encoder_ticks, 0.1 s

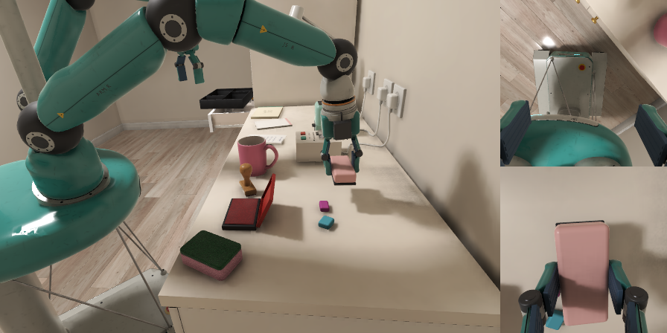R joints 32 42 62 -14 58 -74, 548 -532 79, 15 0 -99, 70 -71 11, 45. L joints -43 39 77 -15 78 48, 431 -82 249, 0 0 -100, 0 -100 0, 96. Torso joints 460. Camera 50 -881 367, 52 74 -42, 79 -61 -8
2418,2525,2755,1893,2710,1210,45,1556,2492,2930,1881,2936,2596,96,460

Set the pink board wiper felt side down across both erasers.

2471,2449,2890,1901,2646,1166,36,1556,2491,2930,1880,2935,2596,96,460
